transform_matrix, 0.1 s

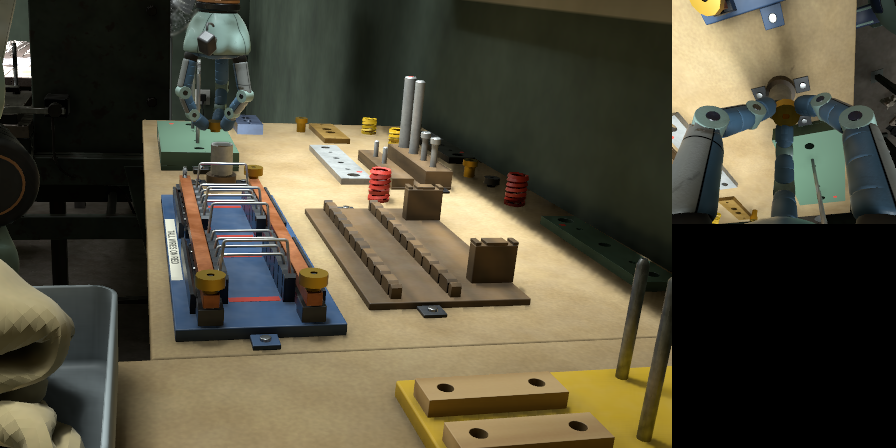R 287 83 99, 1 1 -100, -71 70 0, 19, tips 0 -17 146, 17 10 146, -14 9 146. Base. Camera 171 -1050 304, 25 92 -30, 97 -24 7
matrix: -0.701 -0.713 0.012 0.287 -0.713 0.701 0.012 0.083 -0.017 0.000 -1.000 0.099; gripper: 0.019; thumb: 0.000 -0.017 0.146; index: 0.017 0.010 0.146; middle: -0.014 0.009 0.146
base: 0.000 0.000 0.000

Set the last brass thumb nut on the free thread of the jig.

matrix: -0.591 -0.807 0.005 0.263 -0.807 0.591 0.002 0.031 -0.005 -0.003 -1.000 0.095; gripper: 0.004; thumb: 0.000 -0.007 0.142; index: 0.003 0.002 0.139; middle: -0.001 0.002 0.140
